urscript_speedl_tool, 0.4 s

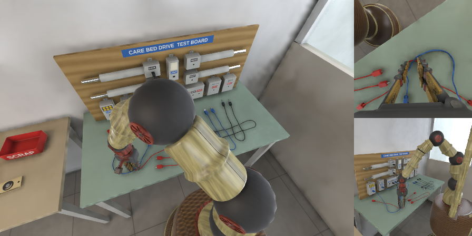R -224 812 305, 1 100 0, -99 1 17, 26. Base. Head -19 52. Camera 1647, 0 79 62, 100 0 0

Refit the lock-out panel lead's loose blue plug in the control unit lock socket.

speedl(in_tool([0.005, -0.001, -0.008, 0.00, -0.08, 0.00]), a=5)
rq_move(197)
set_base([0.000, 0.000, 0.000])
set_head([0.00, 0.00])
